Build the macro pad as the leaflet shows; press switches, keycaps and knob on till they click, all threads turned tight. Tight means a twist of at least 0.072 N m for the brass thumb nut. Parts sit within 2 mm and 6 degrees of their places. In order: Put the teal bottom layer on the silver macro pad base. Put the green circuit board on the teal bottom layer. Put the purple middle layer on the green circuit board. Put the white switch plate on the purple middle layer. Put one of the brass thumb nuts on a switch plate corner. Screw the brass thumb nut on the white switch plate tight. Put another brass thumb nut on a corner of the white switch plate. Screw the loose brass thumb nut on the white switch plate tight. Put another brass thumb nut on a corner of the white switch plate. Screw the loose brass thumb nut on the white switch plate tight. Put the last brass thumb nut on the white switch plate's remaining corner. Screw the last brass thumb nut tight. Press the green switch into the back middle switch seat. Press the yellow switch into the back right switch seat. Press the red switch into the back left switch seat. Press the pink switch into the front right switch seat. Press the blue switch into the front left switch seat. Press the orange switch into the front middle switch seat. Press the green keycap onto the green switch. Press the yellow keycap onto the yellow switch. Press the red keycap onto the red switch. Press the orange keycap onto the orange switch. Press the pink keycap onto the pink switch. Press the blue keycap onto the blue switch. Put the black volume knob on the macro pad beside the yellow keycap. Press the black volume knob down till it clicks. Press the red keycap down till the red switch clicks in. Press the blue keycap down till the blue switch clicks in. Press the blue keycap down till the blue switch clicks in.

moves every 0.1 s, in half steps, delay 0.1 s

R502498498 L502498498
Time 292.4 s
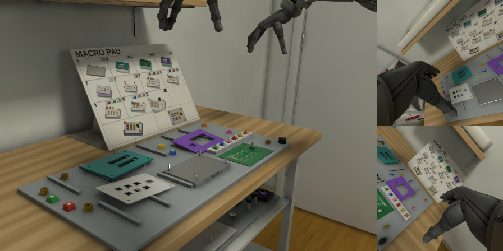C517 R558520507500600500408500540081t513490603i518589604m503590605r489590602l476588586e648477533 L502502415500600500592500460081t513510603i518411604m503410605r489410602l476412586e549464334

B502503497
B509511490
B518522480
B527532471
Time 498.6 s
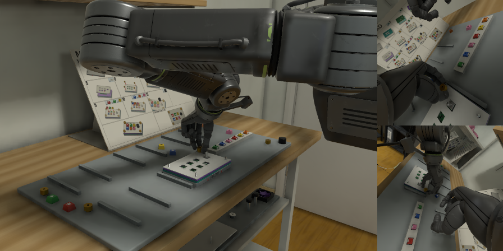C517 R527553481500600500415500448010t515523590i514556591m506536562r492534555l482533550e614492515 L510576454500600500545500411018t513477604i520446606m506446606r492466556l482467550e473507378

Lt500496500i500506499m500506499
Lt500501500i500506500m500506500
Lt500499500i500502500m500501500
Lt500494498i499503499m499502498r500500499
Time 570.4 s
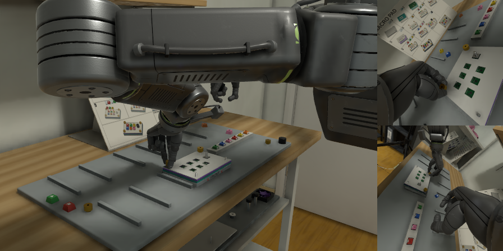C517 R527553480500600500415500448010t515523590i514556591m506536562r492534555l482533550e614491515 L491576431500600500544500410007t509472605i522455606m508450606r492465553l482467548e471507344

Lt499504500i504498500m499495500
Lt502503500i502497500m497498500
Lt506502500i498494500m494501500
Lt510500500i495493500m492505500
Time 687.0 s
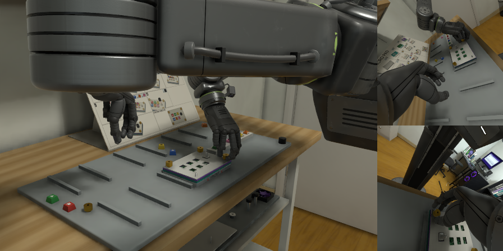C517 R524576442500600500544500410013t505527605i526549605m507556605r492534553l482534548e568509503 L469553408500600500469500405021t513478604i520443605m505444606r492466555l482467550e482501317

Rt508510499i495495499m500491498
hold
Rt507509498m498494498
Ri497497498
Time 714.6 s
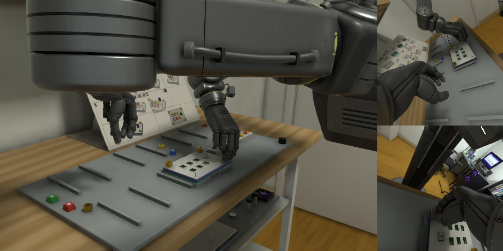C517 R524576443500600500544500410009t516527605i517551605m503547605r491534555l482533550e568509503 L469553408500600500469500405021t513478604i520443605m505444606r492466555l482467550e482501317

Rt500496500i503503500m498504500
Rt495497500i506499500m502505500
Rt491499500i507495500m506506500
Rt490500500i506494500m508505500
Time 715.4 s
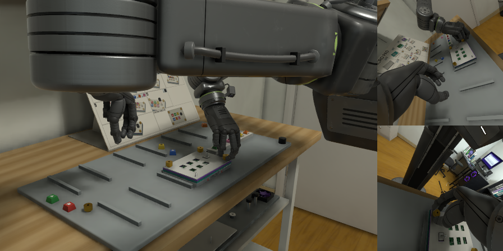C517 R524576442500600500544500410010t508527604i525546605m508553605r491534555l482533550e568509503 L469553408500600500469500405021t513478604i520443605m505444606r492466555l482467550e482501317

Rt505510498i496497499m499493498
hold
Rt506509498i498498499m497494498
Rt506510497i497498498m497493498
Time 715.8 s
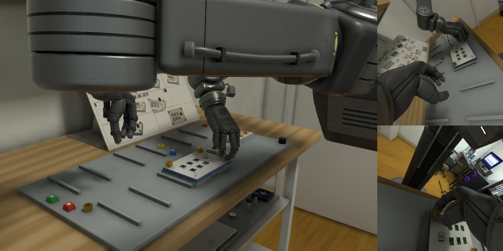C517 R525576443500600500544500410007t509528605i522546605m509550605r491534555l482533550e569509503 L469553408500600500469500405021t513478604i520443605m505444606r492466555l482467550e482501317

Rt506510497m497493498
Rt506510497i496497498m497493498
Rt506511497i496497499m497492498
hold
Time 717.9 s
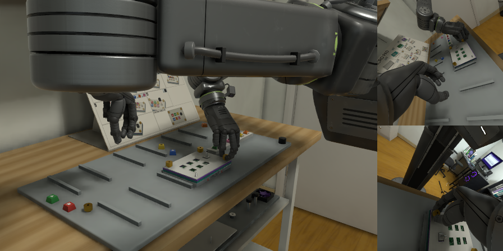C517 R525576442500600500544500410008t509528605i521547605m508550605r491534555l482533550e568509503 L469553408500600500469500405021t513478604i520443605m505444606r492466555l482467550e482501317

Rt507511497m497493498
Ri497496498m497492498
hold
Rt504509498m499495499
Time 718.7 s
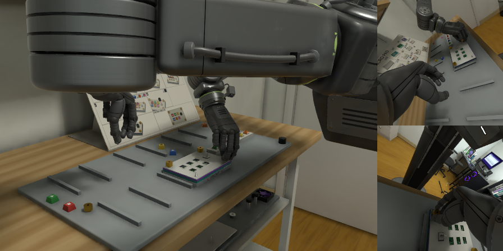C517 R524576443500600500544500410011t515526605i518552605m501548605r491534555l482533550e568509503 L469553408500600500469500405021t513478604i520443605m505444606r492466555l482467550e482501317

Rt499497500i503501500m501503500
Rt496498500i504499500m502504500
Ri504498500m503503500
Rt500501500i499501500m500501500
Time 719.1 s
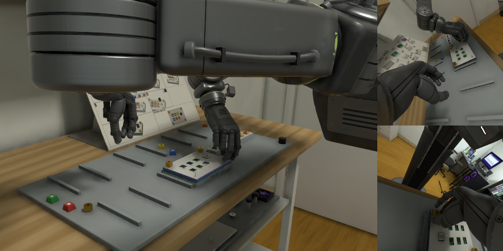C517 R524576442500600500544500410017t515523605i522554605m501552606r491534555l482533550e568509503 L469553408500600500469500405021t513478604i520443605m505444606r492466555l482467550e482501317

Rt498500500i498503500m502503500
Ri498503500m502504499r500499500
Rt498505499i499497500m504497499
R502502500500502502500t499507500m502495500
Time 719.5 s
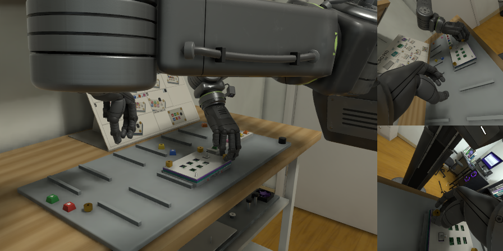C517 R524576442500600500544500410020t513523605i520556605m503555605r491534555l482533550e568509503 L469553408500600500469500405021t513478604i520443605m505444606r492466555l482467550e482501317

R502502500500506502500i500495500m501496500
R504502501500508502500t500501500i500495500m500496500
R504500499500508500500t500499499i500495500m500495500
R504500499500508500500t500502499i500499500m500499500
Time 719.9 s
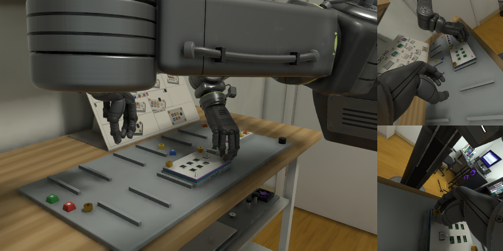C517 R524576443499600500541500409011t512527605i520551606m505550605r491534555l482533550e569509503 L469553408500600500469500405021t513478604i520443605m505444606r492466555l482467550e482501317

R502500500500508500500t501512497i499498499m500498499
R502500502500510500500t503521494i499495498m500495497r500500498l501500498
R502500500500510500500t503525490i498491496m500492495
R504500499500516500500t504522491m499491495r500500497
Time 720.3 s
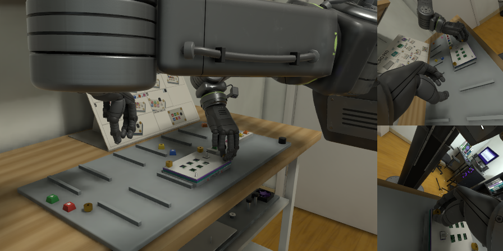C517 R524576443500600500537500407008t511529604i520550605m505549605r491534554l482533549e570509504 L469553408500600500469500405021t513478604i520443605m505444606r492466555l482467550e482501317

R504500499500524500500t504522491i498490496m499490495l501500498e513492509
R504498501500534500500m499491496r500500498
R504498501498544500500t506522491r500500498l500500498
R504498499498550500500
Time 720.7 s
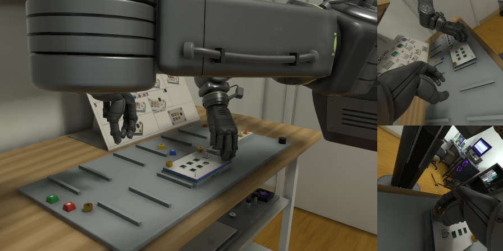C517 R524576443500600501522500403006t510530604i520549605m505548604r492533552l483533547e572508505 L469553408500600500469500405021t513478604i520443605m505444606r492466555l482467550e482501317

R504498499498552502500r500500498l500500498
R504498499500552502500e528478514
R504498499500552500500t509521492r500501498l500501498
R504498499500552500500
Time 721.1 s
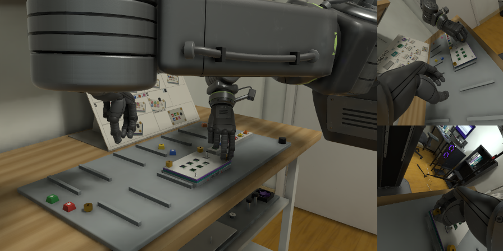C517 R524576443500600500492500400005t508531604i520549605m505548604r492533550l482533545e578506508 L469553408500600500469500405021t513478604i520443605m505444606r492466555l482467550e482501317

R504498499498552500500
R504498499498552502500t511521492i497490496r500501499l500501499e512458502
R504498499500552500500e506456499
R505498497500552500500e503468496
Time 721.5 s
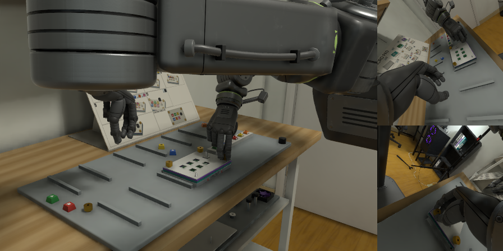C517 R525576443500600500462500407005t508531604i520549605m505548604r492535548l482534543e581501509 L469553408500600500469500405021t513478604i520443605m505444606r492466555l482467550e482500317

R503498496500552500500e515498507
R502500498500552500500t508515495i499493498m500493497r500501499
R502500498500552500500t509517493i499493497m500492496
R502500498500554502500t509520492i498492497m500491496
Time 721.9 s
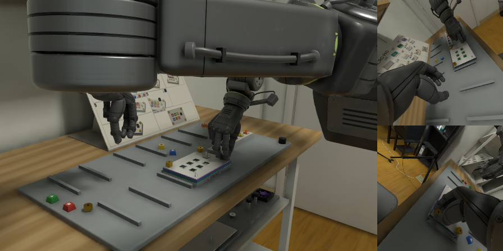C517 R525576443500600500436500423006t511530605i520548605m505549605r492535547l482535543e583498510 L469553408500600500469500405021t513478604i520443605m505444606r492466555l482467550e482501317

R500498498498554502500t509522491i498491497m500489495
R500498498498554502500i498492497
R500498500500554502500
R500498498500554500500
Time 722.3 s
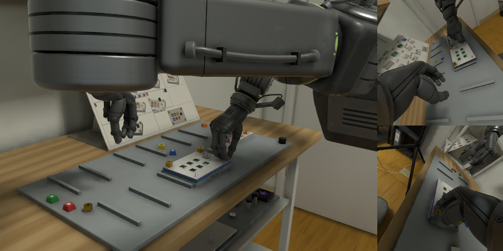C517 R525576443500600500416500446006t511530605i520547605m506550605r492536547l482535543e586506512 L469553408500600500469500405021t513478604i520443605m505444606r492466555l482467550e482501317

R500498498500552500500
R498500498500536500500
hold
hold
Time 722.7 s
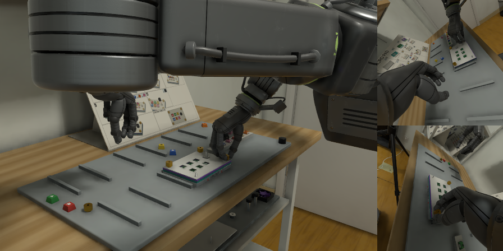C517 R525576442500600500405500470006t510529605i520547604m506550605r492536547l482535543e587514512 L469553408500600500469500405021t513478604i520443605m505444606r492466555l482467550e482501317

R500498500
R500498500500502500500t511523490m499488494
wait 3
R502500498t512523490
hold
hold
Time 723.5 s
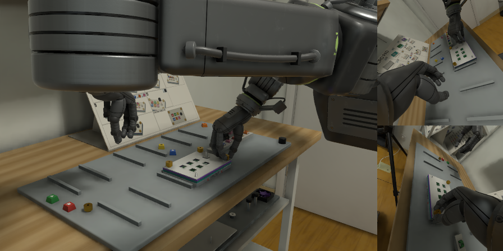C517 R525576442499600500404499472006t510530605i520547604m506550605r492536547l482535543e587515512 L469553408500600500469500405021t513478604i520443605m505444606r492466555l482467550e482501317

hold
Rt508514495i498496498m499492496 L497506493500494500500
Rt501502500i500499500m500499500 L491516486500484500500
Rt500499500i500501500m500501500 L482530476500472500500
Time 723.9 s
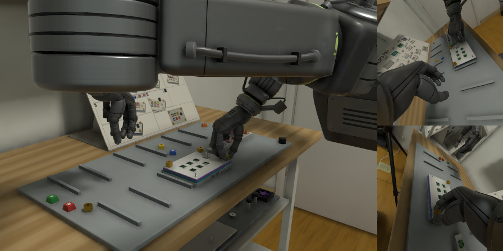C517 R525576442499600500404499472007t510529605i520547604m506550605r492536547l482535543e587515512 L469554408500600500470500404021t513478604i520443605m505444606r492466555l482467550e482501317

R500496500t501499500i500502500m500501500 L474544464500460500500
R502488500t501498500i500503500m500502500 L466556455502446502500
R501474504t501498500i500503500m500503500 L459566447502436502500
R502458523500496500500t502494499i500507500m500506500r500500501l500500501 L457566447500436502500
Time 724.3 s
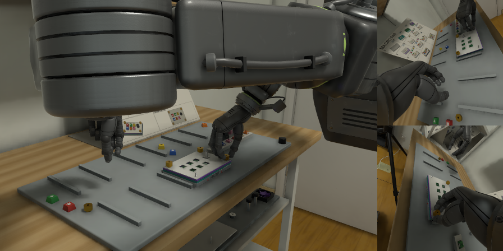C517 R525575442500600500404500472012t510526605i521550605m506552605r492536547l482535543e587515512 L464562402500600500495500400021t513478604i520443605m505444606r492466555l482467550e485504311

R503446545500490500500t502495500m500504500r500499503l501498503 L463562452500440500500
R505440576500484500500t502497500i500504501r500497504l500498504 L469552461500452500500
R507440599500480500500m499500500r500499505l500499502 L477542471500462502500
R509440612500478500500t501501500l500500501 L485532481500476502500
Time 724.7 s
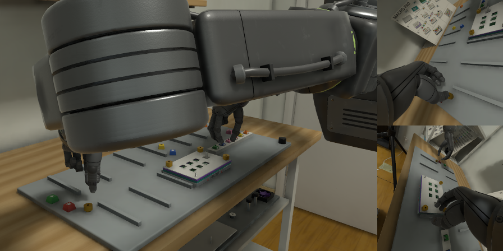C517 R525567451500600500406500466022t512522605i521556605m506557605r492534550l482533546e593507514 L457573394501600500529500404021t513478604i520443605m505444606r492466555l482467550e489507306

R508440616500478500500i499500500r500501503l500500501 L494526489500486502500
R506440613500478500500r500500502
R506446605500480500500l500500501 L500508498
R506464585500484500500r500500502l501500501
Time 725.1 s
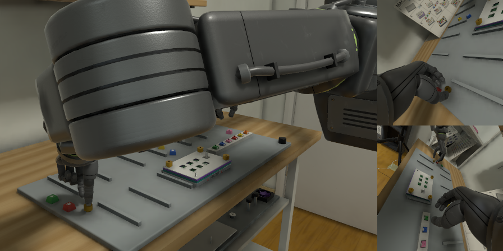C517 R526558468500600500411500455021t512522605i520556605m505556605r492534554l482533547e609498516 L455577392500600500537500407021t513478604i520443605m505444606r492466555l482467550e490508305

R505482560500488500500l501500501
R504496533l501499502
Rl500500501e502498500
Rl500500501
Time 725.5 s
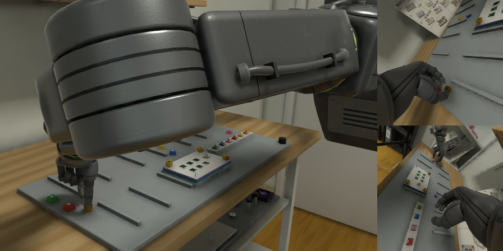C517 R526553481500600500414500448021t512522605i520556605m505556605r492534556l482532549e616498516 L455577392500600500537500407021t513478604i520443605m505444606r492466555l482467550e490508305

Rl500500501
Rl500500501
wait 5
R502498500
hold
hold
L502510500
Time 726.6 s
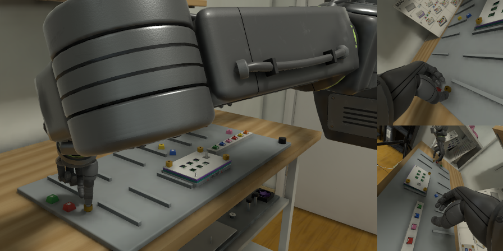C517 R527553481500600500415500448021t512522605i520556605m505556605r492534556l482533550e616497516 L455577392500600500537500407021t513478604i520443605m505444606r492466555l482467550e490507305

L504522501500498500500
L504528501
L502522498
L502512498
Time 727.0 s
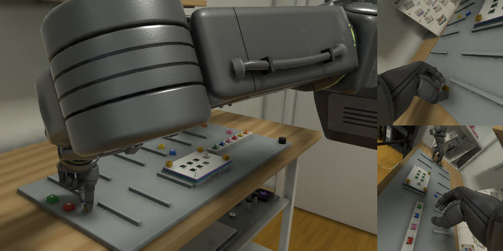C517 R526553481500600500414500448021t512522605i520556605m505556605r492534556l482533550e616497516 L455580392500600500537500407021t513478604i520443605m505444606r492466555l482467550e489508306

hold
L502500500
hold
hold
Lt500497501i500505500m500506500
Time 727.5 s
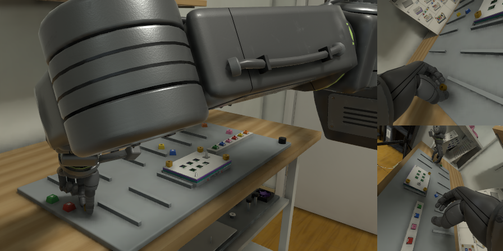C517 R527553481500600500414500448021t512522605i520556605m505556605r492534556l482533550e616497516 L455582392500600500537500407021t513478604i520443605m505444606r492466555l482467550e489508307

hold
Lt500496501i500506500m500506500
Lt500495500i500506500m500506500
Lt500494500i500506500m500506500
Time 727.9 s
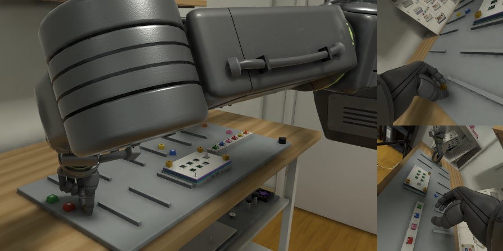C517 R527553481500600500414500448021t512522605i520556605m505556605r492534556l482533550e616497516 L455582392500600500537500407013t513475605i520449606m505450606r492466555l482467550e489508307

Li500506499m500502499
Lt500496498i499502499m500503498
L502500498t500491497i499503499m500504498r500500499l500500499
Lt501487495i498504498m500506497r500500497l500500498
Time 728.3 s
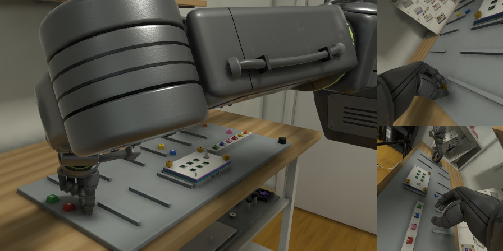C517 R527553481500600500414500448021t512522605i520556605m505556605r492534556l482533550e616497516 L455582392500600500537500407009t513474605i520452606m505452606r492466555l482467550e489508307

Lt501488496
Lt501489497i499505498l501500498
Lt500490497i499506498r500500498l501500498
hold
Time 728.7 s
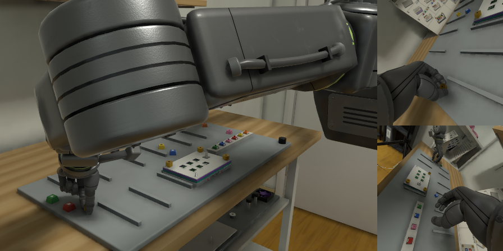C517 R526553481500600500415500448021t512522605i520556605m505556605r492534556l482533550e616497516 L455582392500600500537500407008t513472605i520451605m505452605r492467553l482467548e489508307

hold
L502492500r500500498l500500498
L502486500
L504472501
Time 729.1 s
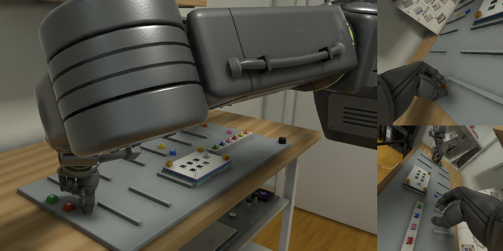C517 R526553481500600500415500448021t512522605i520556605m505556605r492534556l482533550e616497516 L455582392500600500538500407008t513472605i520452605m505453605r492467551l482467546e489508307

L507458504500504500500r500499498l500500498
L528454514500518500500
L552458526500534500500
L579470542500550500500
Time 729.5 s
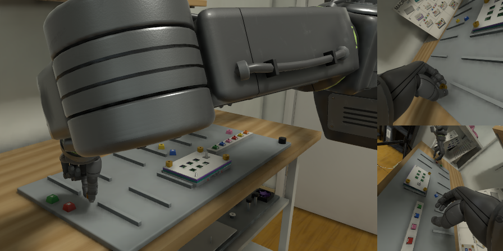C517 R527553481500600500415500448021t512522605i520556605m505556605r492534556l482533550e616497516 L458575393500600500532500405008t513472605i520452605m505453605r492466549l482467544e490507305

L598484552500562500500r500499499l500499499
L609492558500570498500
Re498502500 L614496561500574498500e459488553
L616496562500576498500e454484566
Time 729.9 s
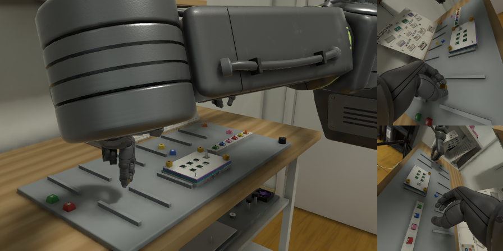C517 R527553481500600500414500448021t512522605i520556605m505556605r492534556l482533550e616497516 L474572402500600500497500400008t513472605i520452605m505453605r492465548l482466543e487507309

L616496562500574498500r499499499l500499500
L613496559500572498500
L605498555500568498500
L590500548502558498500
